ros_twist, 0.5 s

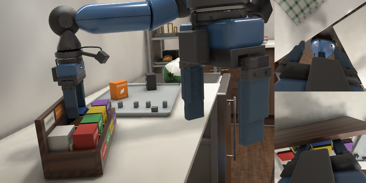R 655 -287 92, 0 -1 -100, -44 -90 1, 70. L 562 156 165, 0 0 -100, 0 -100 0, 94. Base. Camera 787 418 287, -39 -89 -23, -91 42 -8

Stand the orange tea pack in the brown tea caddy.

right_twist: {linear: {x: -0.085, y: -0.119, z: 0.047}, angular: {x: 0.00, y: 0.00, z: -0.27}}
right_gripper: {position: 0.073}
left_twist: {linear: {x: 0.000, y: 0.000, z: 0.000}, angular: {x: 0.00, y: 0.00, z: 0.00}}
left_gripper: {position: 0.094}
cmd_vel: {linear: {x: 0.000, y: 0.000}, angular: {z: 0.000}}
